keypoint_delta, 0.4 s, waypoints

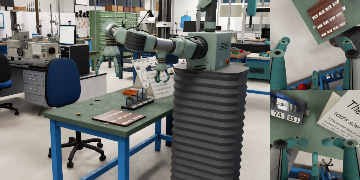R 200 452 2328, -1 100 0, 72 0 70, 41, tips 0 -29 133, 25 14 132, -24 14 133. L -128 278 1704, 0 100 0, 54 0 84, 142, tips 0 82 147, 71 -41 147, -71 -41 147. Base. Camera 582, 0 22 98, 100 -1 0

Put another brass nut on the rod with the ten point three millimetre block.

R619502616508500489496500511t500500500i500499500m499500501 L500500501 B500500500
